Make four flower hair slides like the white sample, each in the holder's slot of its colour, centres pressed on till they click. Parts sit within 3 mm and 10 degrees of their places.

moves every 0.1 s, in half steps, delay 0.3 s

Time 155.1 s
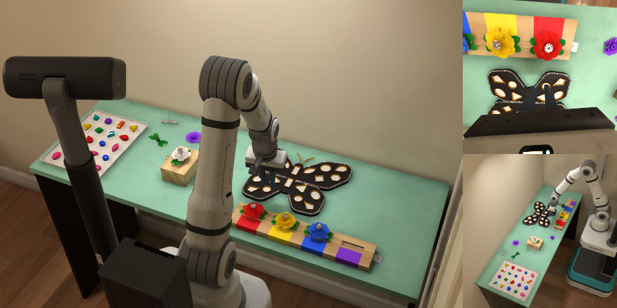C541 R507794554505599513405500530017e486662492

R423502591512488499500
R423502591512488499500
R423502591512488499500
R423504591512490499500
R423504589512490499500
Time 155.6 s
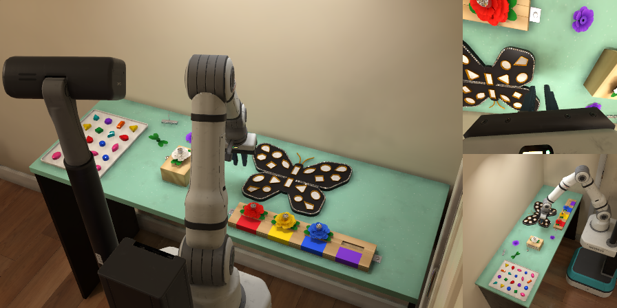C541 R486794578505597523402501520017e478667502

R423502589512488501500
R423502591512488501500
R425502591512488499500
R423502589512488499500
R423502589514488500500
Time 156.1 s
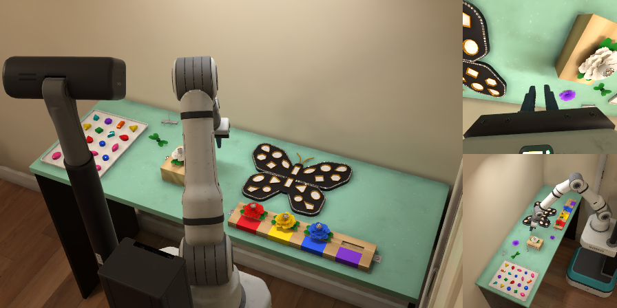C541 R468795598504595532401500511017e469674513

R425502589514488500500
R425502591512488501500
R425502591512490501500
R425504591510490501500
R427506588508492501500
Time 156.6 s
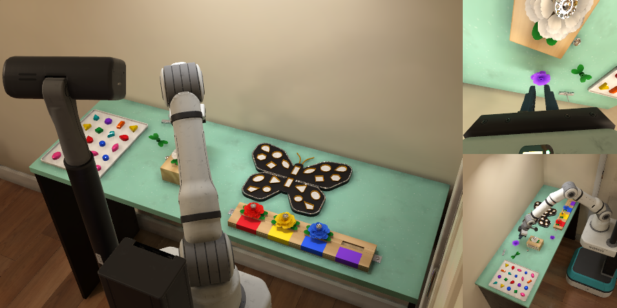C541 R446796624500590543400500500017e459686524

R434512582506494501500
R447516570506496499500
R467520552
R483520532
R496516517
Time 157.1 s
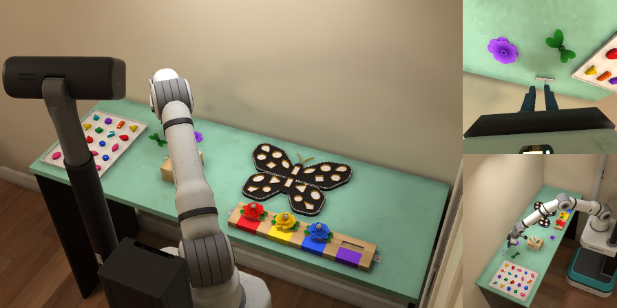C541 R427797646496587548400500493017e450703536

R499510510
R500506504
hold
hold
hold
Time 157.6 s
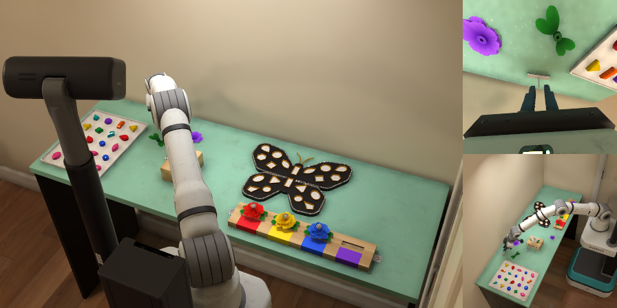C541 R423801652496587550400500492017e448715541

hold
R503510508
R505520513
R504526516
R502524514
R499518510
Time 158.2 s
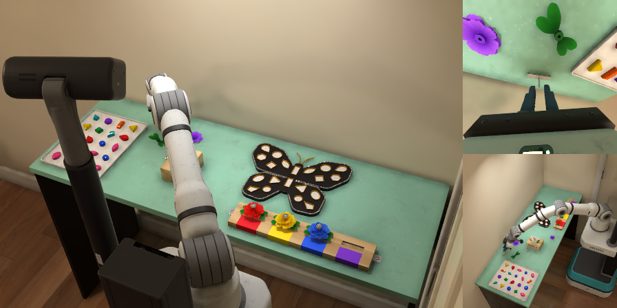C541 R424803653496587550400500492017e448716541

R501512506
R500502504
R500500500
hold
R500500500500500500483
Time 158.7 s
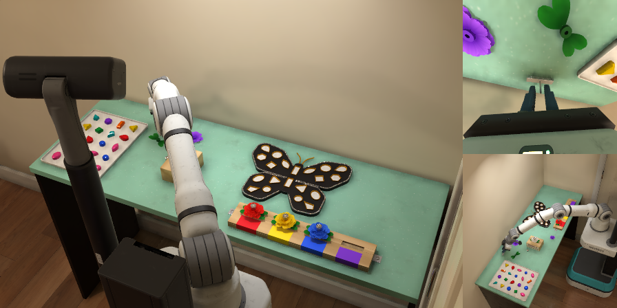C541 R424808656496587550400500492017e448723544

hold
hold
hold
hold
hold
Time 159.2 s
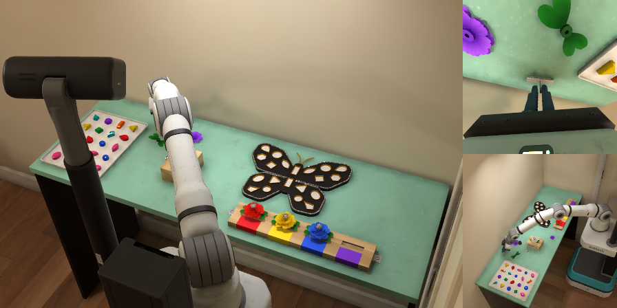C541 R424808656496587550400500492004e448723544

R500482498
R504460496
R515428486
R531412472500502502500
R551420450
R567444434500502500500
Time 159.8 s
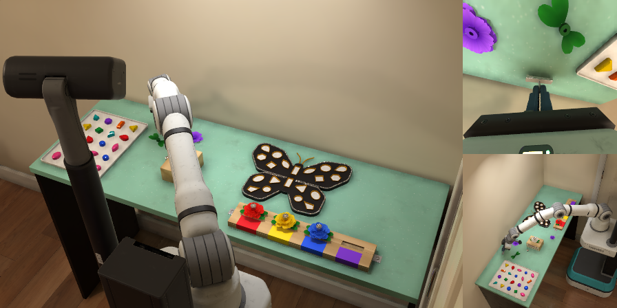C541 R424804656496587550400500492003e448720543

R578468425498504498500
R582482421
R584490419498504500500
R584490419500504500500
R584490419
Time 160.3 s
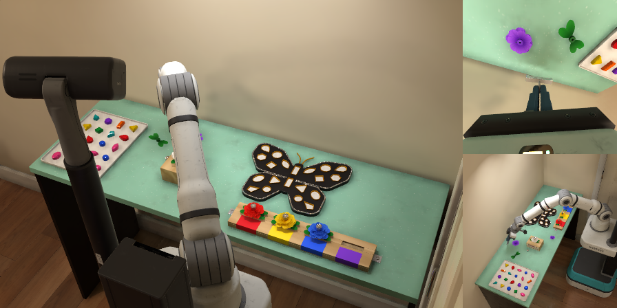C541 R438788643497586550400500494003e456696532

R584490421500504500500
R584492421498504500500
R584492419498504498500
R584490419
R582490417500504500500
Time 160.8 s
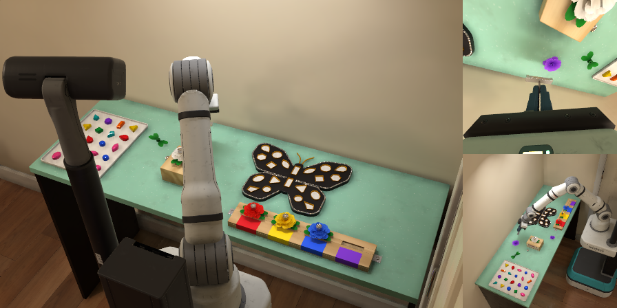C541 R461785622498586551400500497003e467679518

R582492417498504500500
R582492417498504500500
R581492415498504498500
R581492413500504498500
R579494411500504498500
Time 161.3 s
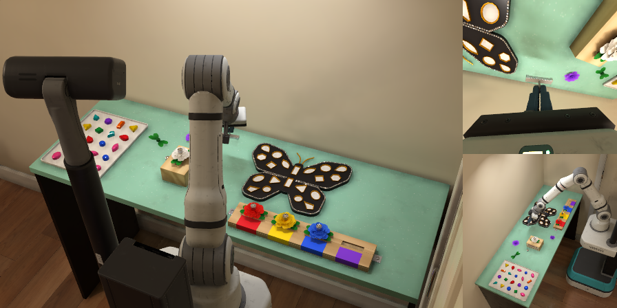C541 R480783603499586551400500500003e476668504

R579494411498504500500
R577494411
R575494411498502500500
R575496411498504498500
R575496409
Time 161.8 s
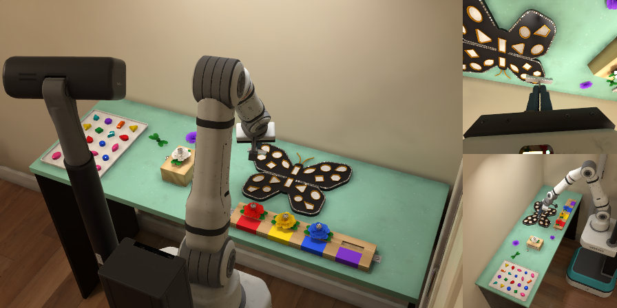C541 R501781581501586550400500503003e484661490

R573494410498504500500
R573492410
R573494410500504500500
R573494410
R573494410498504500500
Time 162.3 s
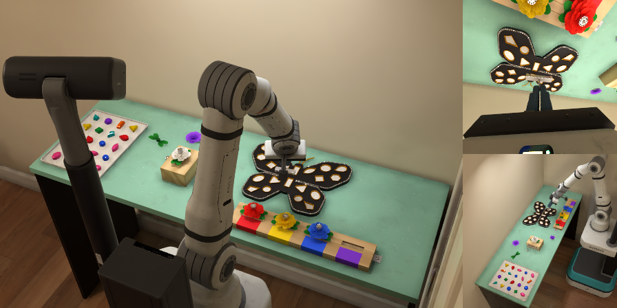C541 R521779558503587550400500506003e488657476

R571494410
R573494410498502500500
R573494410498504500500
R573504410
R569518412498504500500
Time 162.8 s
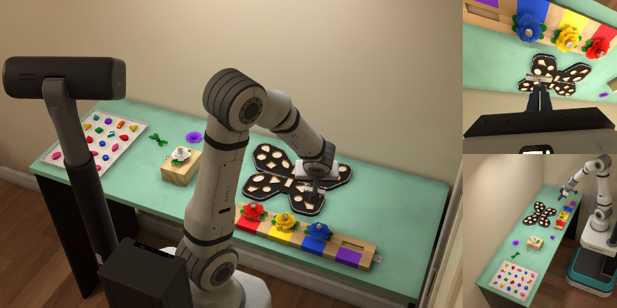C541 R543777532504586550400499509003e492656466

R560546425
R548574441498502500500
R532590462
R516588478
R505568489500502498500
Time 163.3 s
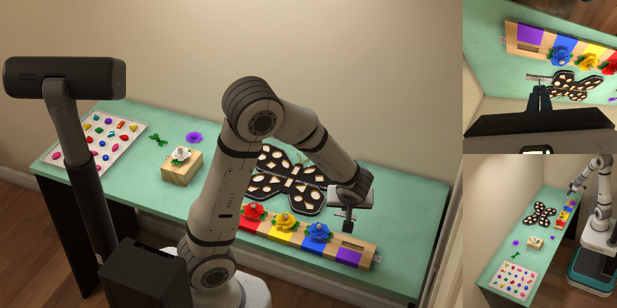C541 R559778511506586550401499512003e502658461

R502546496
R500526500
R498514500
R498506500
hold
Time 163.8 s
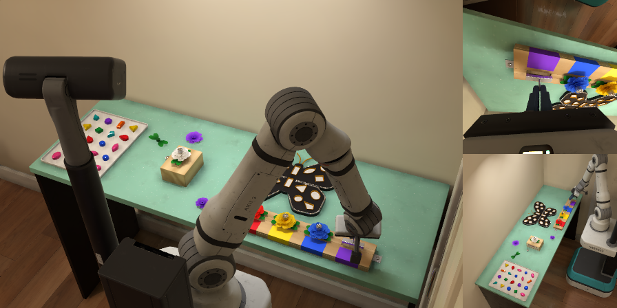C541 R566799504507586550401500514003e520666463

hold
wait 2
R502498504500502500500
R505496508500504500500
R505494508500506500500
R503496506
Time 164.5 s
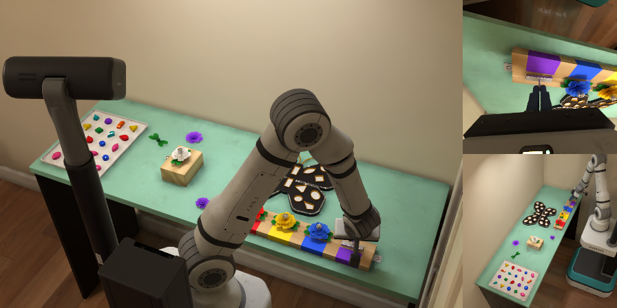C541 R565801504507586550401500514003e522667464

R500498504
hold
hold
hold
hold
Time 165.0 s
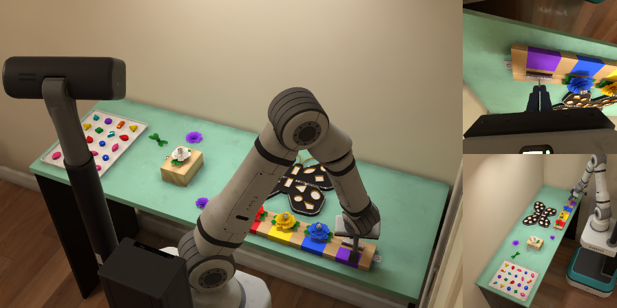C541 R566800506509586549401500517003e521667465

hold
R500504500
R498506500
R498506500
R500506500
R500508500
R500512500
R500500500500500500500
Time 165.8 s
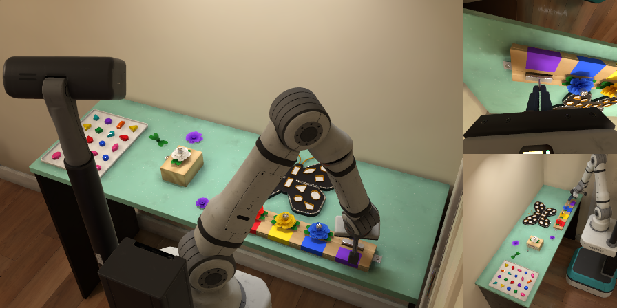C541 R566801506509586550401500517003e522667465

hold
hold
hold
hold
hold
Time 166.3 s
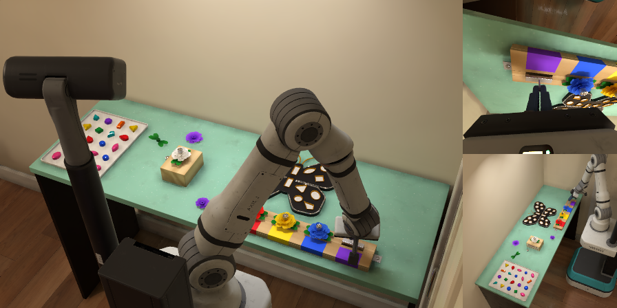C541 R566801506509586550401500517003e522667465

R500500500498500500500
R500502500
R500506500
R500508500
R500512500
R500514500498500502500
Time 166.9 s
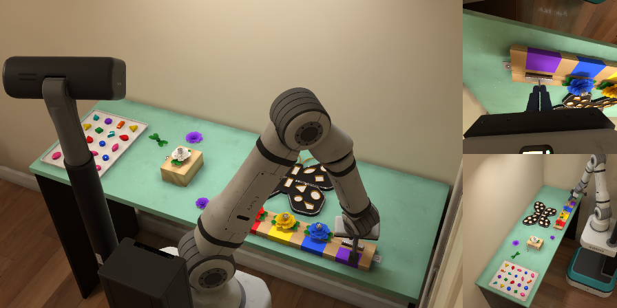C541 R566802506509587549401500517003e522667465

R500500500
hold
R500498502
hold
hold
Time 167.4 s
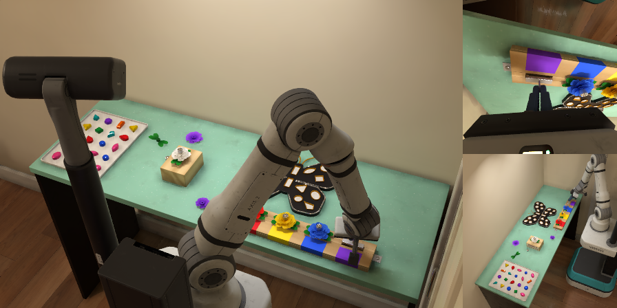C541 R566802506508587549401500517003e522668465

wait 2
R500502500
R500506500
R500508498
R500508498500502500500
hold
R500500500498500500500
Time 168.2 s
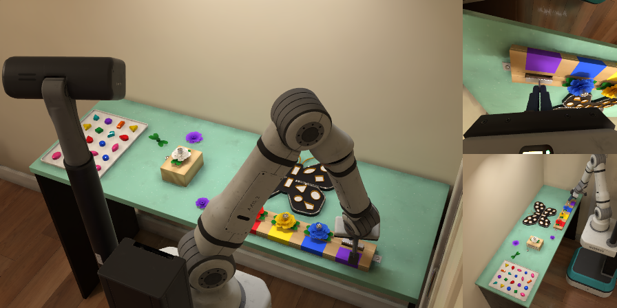C541 R566802506508587549401500517003e523668465

hold
hold
hold
hold
hold
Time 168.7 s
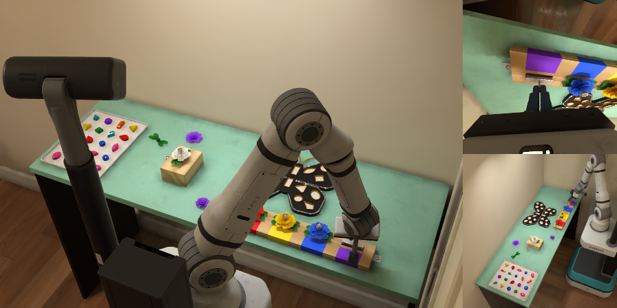C541 R566802506509587549401500517003e522668465

hold
R500504500
hold
R500506500
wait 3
R498504500
hold
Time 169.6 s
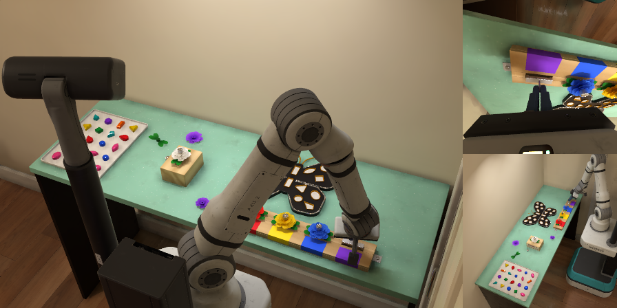C541 R566802506509586549401500517003e523668465

R500506502
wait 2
R502504502
hold
R502506500
R502506498
R500504498
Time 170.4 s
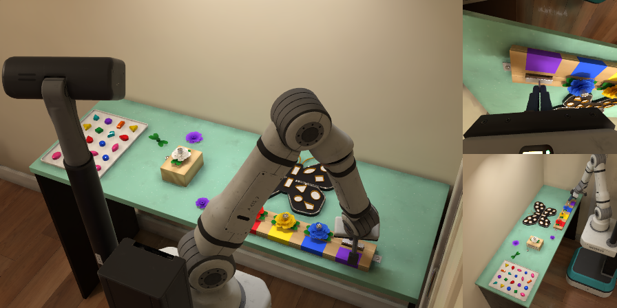C541 R566802506509587549401500517003e522668465

hold
R498506498
hold
R496504500
R494504503
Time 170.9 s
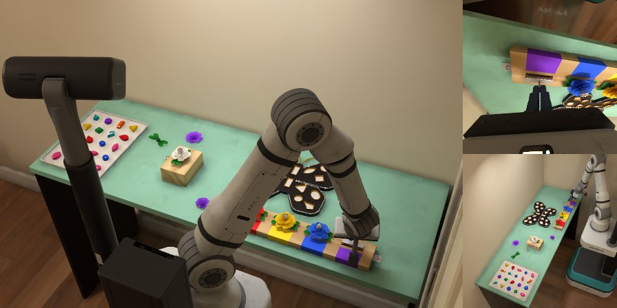C541 R566802506509586550401500517003e523668465

R494506505
R497506506
hold
R495506509
R497506508
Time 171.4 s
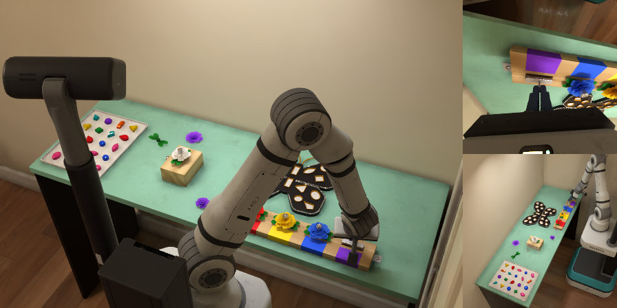C541 R566802506509587549402501517003e522668465

R499506506
R502506502
R502506500
R504504498
R506504495
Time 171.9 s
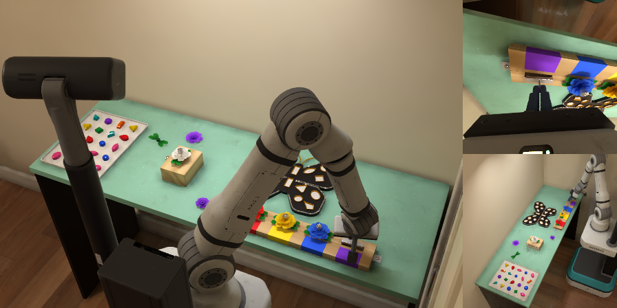C541 R566802507509587549401500517003e522668466

R507506493
R503504494
hold
R500504496
R500506496
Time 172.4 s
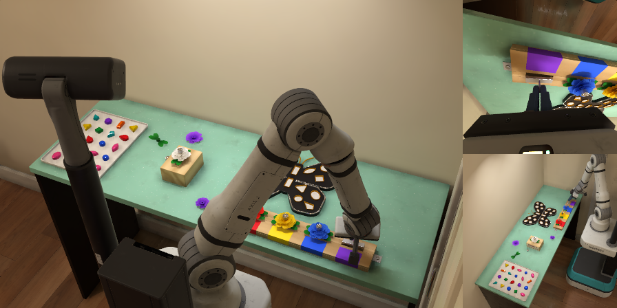C541 R567802506508586550401500517003e523668465

R498506496
hold
R496504498
R494506499
R494506501
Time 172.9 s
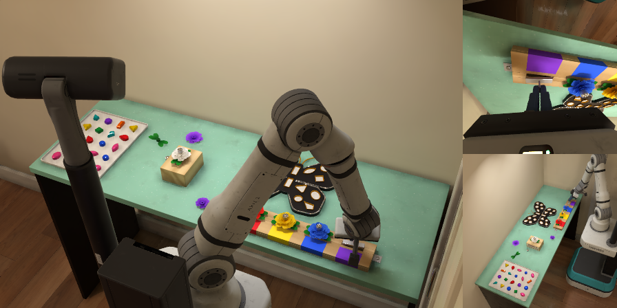C541 R566802505509586550401500517003e523668465

R494504503
R498506502
R500506502500500502500
R500506502500502502500
hold
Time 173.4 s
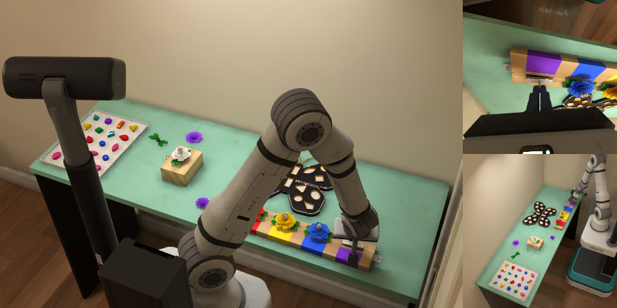C541 R566802505509587549402501517003e522668465

hold
R498506504
R499504508
hold
R499506510
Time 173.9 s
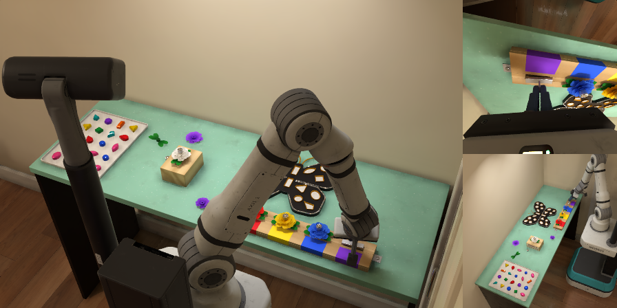C541 R566802505509587549402500518003e522668465

R497506508
hold
hold
R500506502
R502504500
